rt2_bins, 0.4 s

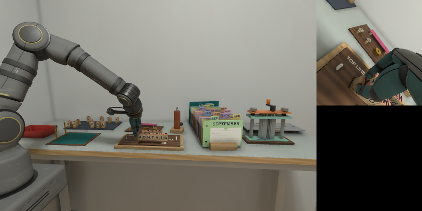R 373 -293 44, 7 0 -100, 100 -1 7, 6, tips 13 26 105, 13 51 106, 6 37 54. Base. Camera -308 -474 292, 98 12 -18, 12 -99 -2

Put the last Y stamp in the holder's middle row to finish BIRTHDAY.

0 130 128 127 127 135 128 255 128 128 128 128 128 128 128 128 128 128 128 128
